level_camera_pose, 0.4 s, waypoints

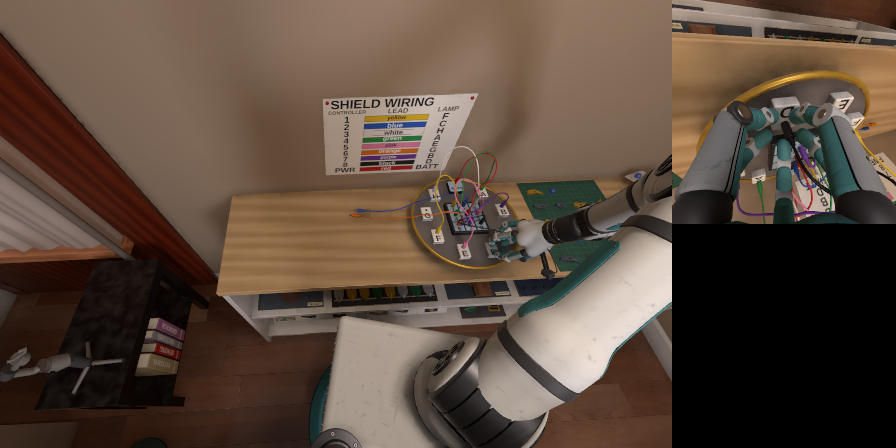R 485 773 411, -35 90 25, -62 -42 66, 30, tips 0 -23 146, 22 -7 147, 13 18 147, -13 19 147, -22 -7 146. Base. Camera 864, 0 85 53, 100 0 0
R621693353465590525438458566030t500500500i500500500m500500500r500500500l500500500 B500500500

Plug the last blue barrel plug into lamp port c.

R631692343465590525438458566036t500496500i502499500m502502500r499502500l498499500
